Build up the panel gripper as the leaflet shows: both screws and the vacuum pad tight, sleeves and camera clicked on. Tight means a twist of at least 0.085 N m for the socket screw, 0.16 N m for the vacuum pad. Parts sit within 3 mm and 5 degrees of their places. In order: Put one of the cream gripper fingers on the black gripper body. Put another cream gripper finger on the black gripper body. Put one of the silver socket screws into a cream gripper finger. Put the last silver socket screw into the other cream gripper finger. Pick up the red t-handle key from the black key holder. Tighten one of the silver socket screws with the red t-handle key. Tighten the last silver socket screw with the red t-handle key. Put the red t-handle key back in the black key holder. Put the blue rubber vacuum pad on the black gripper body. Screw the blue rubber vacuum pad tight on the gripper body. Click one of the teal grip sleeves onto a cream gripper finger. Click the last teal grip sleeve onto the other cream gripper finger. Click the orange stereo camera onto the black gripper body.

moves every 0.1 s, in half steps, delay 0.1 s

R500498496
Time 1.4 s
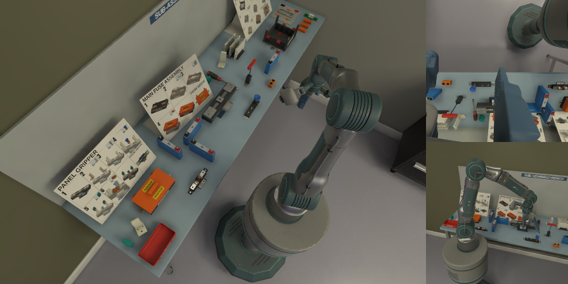C561 R615743432500600500425500433090e598634351

R492500493
R478502486
R449502476502494504500
R415502470502486510460
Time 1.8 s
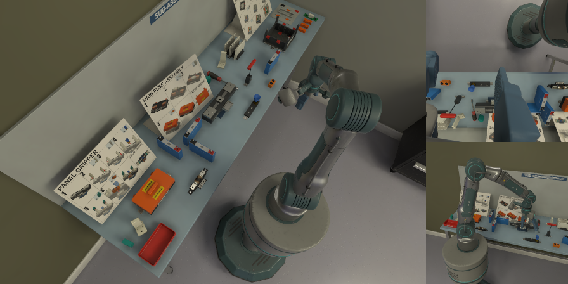C561 R612744431500600500425500433090e597634350

R387496467501480517460
R372490472501476521464
R365484477502474523500
R364482478503472525500
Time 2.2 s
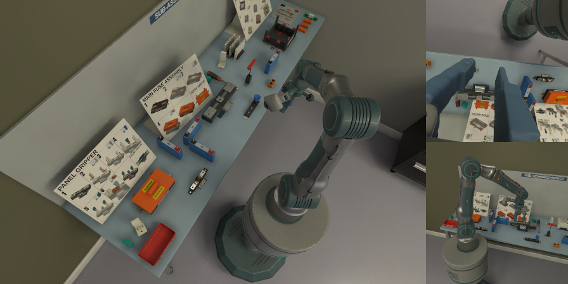C561 R589743426489599500436493423040e594632344

R363480481503472525500
R363478481503472525500
R363478481503474525500
R363478481501474526500
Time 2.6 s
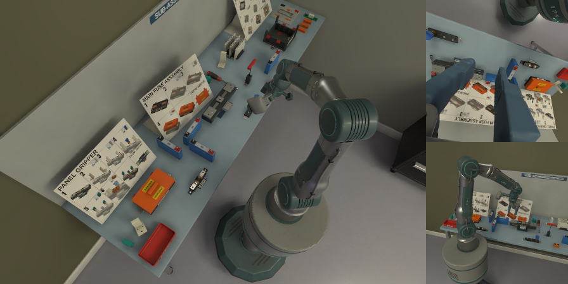C561 R561740423474597499454487412040e591632341

R364480478501472526500
R362484475501472526500
R365490467503474525500
R368498459502476523500
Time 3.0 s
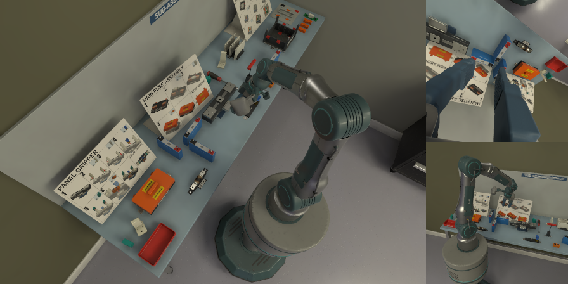C561 R533737419460591494474482405040e588633344

R377510445507476514500
R389524433512474501500
R404538419521472488500
R417548413533470480500
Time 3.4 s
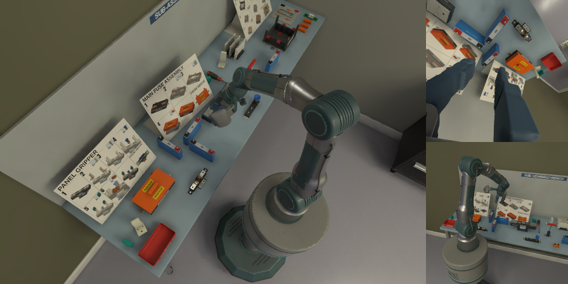C561 R509740409458590492492487401040e582633346

R423552408541470483500
R427554406543470488500
R430554405539472497500
R430556405532470507500
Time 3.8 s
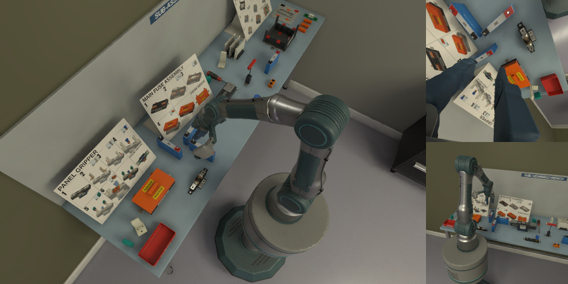C561 R493752391469595511513515402040e576633341

R431556400523472516500
R431558397512474521500
R433558397502478523500
R434560398499482525500
